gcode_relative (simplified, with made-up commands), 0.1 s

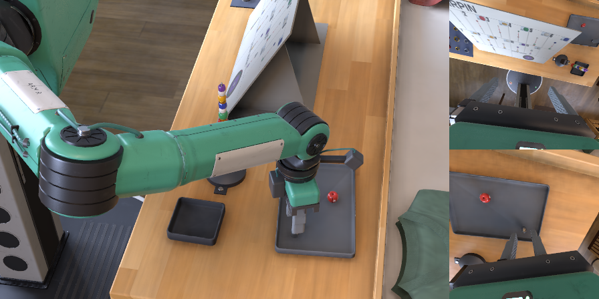R 603 -304 901, 0 0 -100, 33 -94 0, 30. L 420 80 1219, 0 0 -100, 0 -100 0, 110. Camera 652 -1160 1901, -14 70 -70, 99 16 -3

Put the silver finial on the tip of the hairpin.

T1 G91 G1 X0.0 Y0.0 Z-0.9
